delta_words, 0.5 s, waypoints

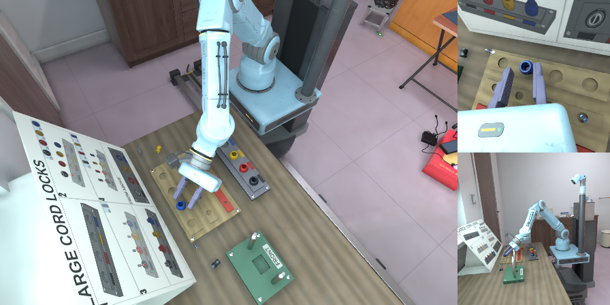R -101 658 284, -45 55 -70, -84 1 54, 34. Base. Camera 695, 3 85 53, 100 -4 0

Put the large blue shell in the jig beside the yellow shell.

R left 3 down 8 near 8 tipaway 0 close 15
